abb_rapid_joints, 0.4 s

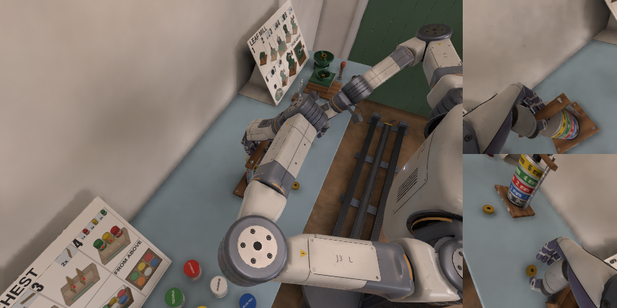R joints 93 77 -108 140 -127 51 -134, 404 -211 901, 0 0 -100, 87 50 0, 39, tips 15 20 124, 21 74 125, 4 75 125, -13 75 122, -27 77 109. L joints 103 30 -89 118 66 -89 86, 502 41 1045, 2 1 -100, -100 5 -2, 19, tips 15 -29 124, 21 -63 126, 4 -63 126, -13 -62 122, -28 -57 109. Torso joints 655. Base. Camera 311 505 1657, 33 -52 -79, -87 -50 -3
T_ROB_R: MoveAbsJ [93.1,76.9,-107.7,140.2,-126.9,50.9,-134.3], vmax, fine, tool0;
T_ROB_R: g_MoveTo 39.3;
T_ROB_R: Set_thumb [15.3,20.0,124.3];
T_ROB_R: Set_index [21.0,73.9,125.2];
T_ROB_R: Set_middle [4.3,74.6,124.9];
T_ROB_R: Set_ring [-12.6,74.9,121.5];
T_ROB_R: Set_little [-27.4,77.1,109.1];
T_ROB_L: MoveAbsJ [103.4,30.1,-89.1,118.4,65.6,-88.7,85.7], vmax, fine, tool0;
T_ROB_L: g_MoveTo 19.0;
T_ROB_L: Set_thumb [14.7,-28.7,124.3];
T_ROB_L: Set_index [21.2,-62.7,126.1];
T_ROB_L: Set_middle [3.9,-62.7,125.8];
T_ROB_L: Set_ring [-13.0,-62.2,121.6];
T_ROB_L: Set_little [-27.7,-56.6,109.4];
Set_torso [655.2];
Set_base [0.0,0.0,0.0];

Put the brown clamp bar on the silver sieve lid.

T_ROB_R: g_MoveTo 39.7;
T_ROB_R: Set_thumb [15.3,19.7,124.3];
T_ROB_R: Set_index [21.0,74.1,125.2];
T_ROB_R: Set_middle [4.3,73.8,124.6];
T_ROB_R: Set_ring [-12.6,74.8,121.5];
T_ROB_R: Set_little [-27.6,77.9,109.1];
T_ROB_L: MoveAbsJ [103.3,30.1,-89.2,118.3,65.6,-88.6,85.7], vmax, fine, tool0;
T_ROB_L: g_MoveTo 41.2;
T_ROB_L: Set_thumb [15.0,-17.2,123.9];
T_ROB_L: Set_index [21.1,-75.9,125.3];
T_ROB_L: Set_middle [3.9,-75.0,125.3];
T_ROB_L: Set_ring [-12.9,-73.4,121.7];
T_ROB_L: Set_little [-27.7,-73.4,109.4];
Set_base [0.0,-0.1,0.0];
